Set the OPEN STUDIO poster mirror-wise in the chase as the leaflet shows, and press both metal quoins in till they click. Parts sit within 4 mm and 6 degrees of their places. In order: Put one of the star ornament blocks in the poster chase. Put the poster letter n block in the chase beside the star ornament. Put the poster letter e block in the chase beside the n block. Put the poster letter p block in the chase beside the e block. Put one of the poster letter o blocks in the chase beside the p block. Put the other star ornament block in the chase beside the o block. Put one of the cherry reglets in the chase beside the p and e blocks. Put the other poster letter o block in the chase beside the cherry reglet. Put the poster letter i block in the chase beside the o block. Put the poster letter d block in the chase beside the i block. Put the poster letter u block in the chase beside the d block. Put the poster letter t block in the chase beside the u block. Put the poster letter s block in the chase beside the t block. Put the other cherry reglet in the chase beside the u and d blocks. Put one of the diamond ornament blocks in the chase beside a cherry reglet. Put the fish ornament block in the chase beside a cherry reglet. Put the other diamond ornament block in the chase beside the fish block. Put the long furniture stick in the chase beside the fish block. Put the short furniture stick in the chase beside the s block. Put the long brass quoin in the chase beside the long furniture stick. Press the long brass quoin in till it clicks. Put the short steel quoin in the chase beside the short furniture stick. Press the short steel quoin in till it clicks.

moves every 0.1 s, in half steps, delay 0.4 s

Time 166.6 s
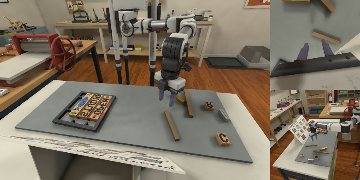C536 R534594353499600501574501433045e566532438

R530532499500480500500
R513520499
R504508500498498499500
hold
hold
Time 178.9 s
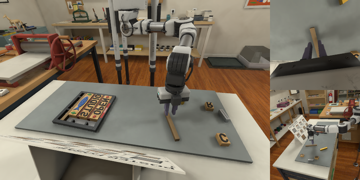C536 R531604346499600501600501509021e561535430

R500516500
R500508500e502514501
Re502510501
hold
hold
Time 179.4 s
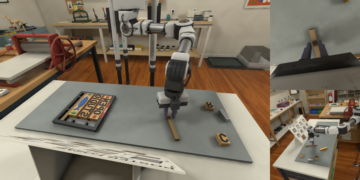C536 R531611346499600500600501509026e561538430

R500500500500500500483
hold
hold
hold
hold
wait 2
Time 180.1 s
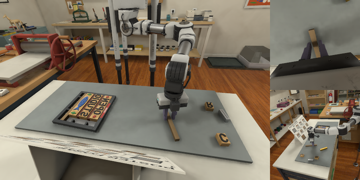C536 R531612346499600500600501509026e561540430

R500496500
R500492500
R500480500
R499466502
R493446502500498500500
R478434500500492500500
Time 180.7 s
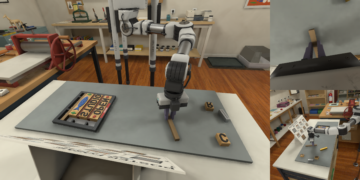C536 R531611346499600500600501509016e561540430

R442434501500480500500
R404448504502468501500
R381468503502462501500
R372486504500460500500
R370496504500458500500
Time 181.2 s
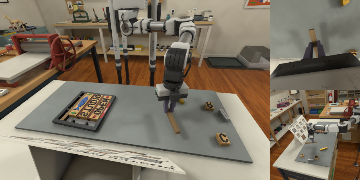C536 R525597346499600500599501516016e560532429

R372500504499456502500
R371500506499456502500
R369500505500456500500
R370500504500458500500
R370500504499458502500
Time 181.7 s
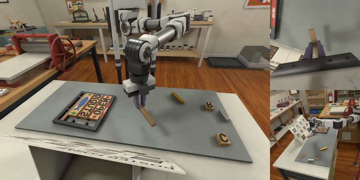C536 R496593347500600501588500547016e551528420

R370498504499456502500
R370500504500456500500
R372508504500458500500
R376516506499460502500
R395530505499466502500
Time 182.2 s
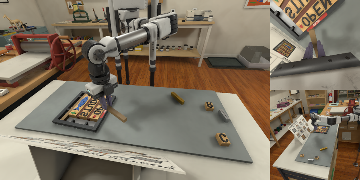C536 R458593349499600501560500580016e528526405

R419540503500472500500
R451542500500482500500
R472532500497490501500
R489520500
R496508500
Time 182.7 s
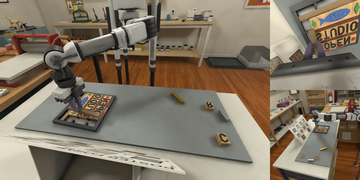C536 R431597350499600502532499595016e509528397

hold
R500500500
hold
hold
hold
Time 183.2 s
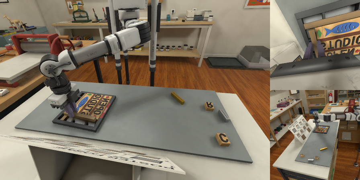C536 R425604350499600501526500597016e502531396

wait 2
R500508500490500505500
R500514500480500507500
R502514501480500507500
R499510502
R503506499497500501500
R503502499
R504504500499500497500
R502504501500500496500
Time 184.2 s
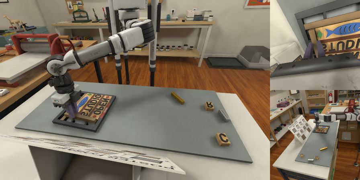C536 R425606350495599490525511596016e507531397

R501504503500500496500
hold
R501502503509498499500
R499504502517498496500
R498506499519500496500
